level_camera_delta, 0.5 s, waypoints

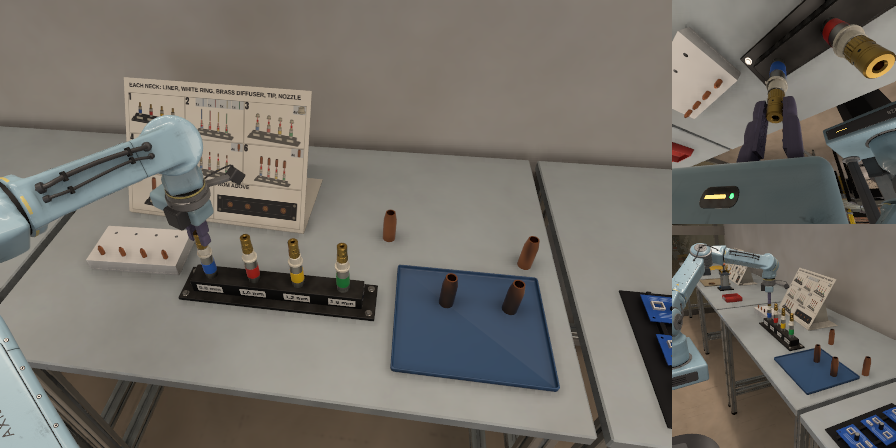R -251 570 556, 0 100 -1, 85 0 -52, 17. Base. Camera 717, -2 70 71, 100 3 0

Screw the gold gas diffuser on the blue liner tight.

R501500501500499500513
